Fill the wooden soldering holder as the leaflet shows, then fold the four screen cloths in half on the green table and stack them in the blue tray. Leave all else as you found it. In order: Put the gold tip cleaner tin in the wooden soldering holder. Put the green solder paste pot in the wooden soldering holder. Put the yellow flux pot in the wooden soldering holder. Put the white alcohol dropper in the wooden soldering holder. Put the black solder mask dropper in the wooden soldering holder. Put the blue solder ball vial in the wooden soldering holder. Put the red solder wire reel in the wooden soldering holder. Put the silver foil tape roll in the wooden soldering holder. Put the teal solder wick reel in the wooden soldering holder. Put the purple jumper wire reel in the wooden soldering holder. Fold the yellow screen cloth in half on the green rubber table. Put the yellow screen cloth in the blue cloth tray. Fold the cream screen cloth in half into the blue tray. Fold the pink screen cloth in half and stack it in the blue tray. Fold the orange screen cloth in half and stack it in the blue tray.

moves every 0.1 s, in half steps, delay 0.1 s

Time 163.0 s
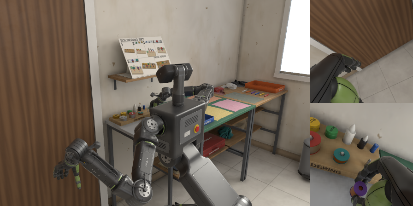C518 R495663700481598495451495587024t515525624i524563626m506565625r490541559l478540554e594616678 L410661477500600500575500434096t515512623i521394624m504394625r487393622l472396602e484659453

R496466509e496484500
R491466515
R484468524
R483480532
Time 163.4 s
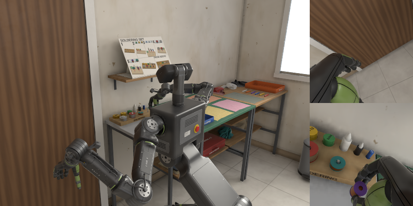C518 R494656703481598495451495587024t515525624i524563626m506565625r490541559l478540554e592613678 L410661477500600500575500434096t515512623i521394624m504394625r487393622l472396602e484659453

R479490539
R479498541
R477500540
R479502541
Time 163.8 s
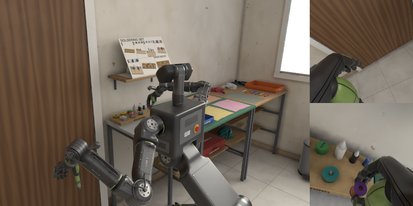C518 R488655712482598495450495587024t515525624i524563626m506565625r490541559l478540554e587612680 L410661477500600500575500434096t515512623i521394624m504394625r487393622l472396602e484659453

R477502540502500501500
R483502532
R490502522
R495500511
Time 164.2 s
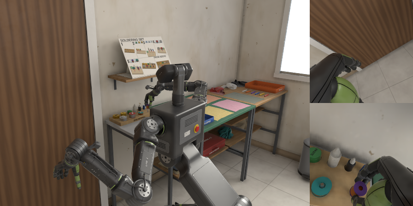C518 R485655718481598495450495587024t515525624i524563626m506565625r490541559l478540554e582611681 L410661477500600500575500434096t515512623i521394624m504394625r487393622l472396602e484659453

hold
hold
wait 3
R499504502
R499508502
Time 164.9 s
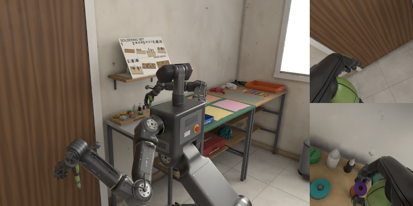C518 R485655718481598496451494587024t515525624i524563626m506565625r490541559l478540554e582611681 L410661477500600500575500434096t515512623i521394624m504394625r487393622l472396602e484659453

R499510502
R499512502
R501514503
R501512503
